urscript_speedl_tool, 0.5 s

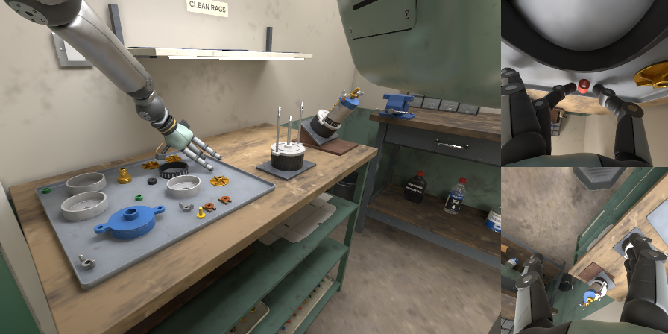R 392 -19 608, 0 100 0, -100 0 -2, 126, tips 0 -75 145, 23 74 147, 0 74 147, -23 74 147. L -180 320 799, 41 81 42, -76 5 65, 24, tips 0 22 145, 23 -98 134, 0 -20 146, -23 -98 134. Base. Camera 343, 1 40 92, 100 -2 0

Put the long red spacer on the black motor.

speedl(in_tool([0.001, 0.000, 0.000, 0.00, 0.00, 0.00]), a=5) # right
rq_move(0) # right
set_thumb([0.000, 0.000, 0.000]) # right
set_index([0.000, 0.000, 0.000]) # right
set_middle([0.000, 0.000, 0.000]) # right
set_ring([0.000, 0.000, 0.000]) # right
speedl(in_tool([0.001, -0.003, -0.001, 0.00, 0.00, 0.00]), a=5) # left
rq_move(255) # left
set_thumb([0.000, -0.011, -0.003]) # left
set_index([0.000, 0.016, 0.013]) # left
set_middle([0.000, 0.015, -0.006]) # left
set_ring([0.000, 0.016, 0.013]) # left
set_base([0.000, 0.000, 0.000])
